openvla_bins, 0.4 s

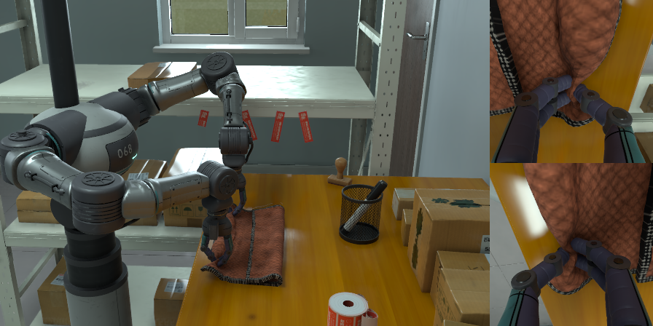R -54 190 1049, -1 93 37, 99 6 -12, 0, tips 0 -6 97, 8 5 97, -8 6 97. L -27 110 1253, -1 93 37, -99 -6 12, 0, tips 0 6 97, 8 -4 98, -8 -4 97. Camera 589, 0 -93 -37

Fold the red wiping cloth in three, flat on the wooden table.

159 112 117 126 129 127 0 128 128 128 128 128 128 128 128 128 158 111 117 128 128 128 0 128 128 128 128 128 128 128 128 128
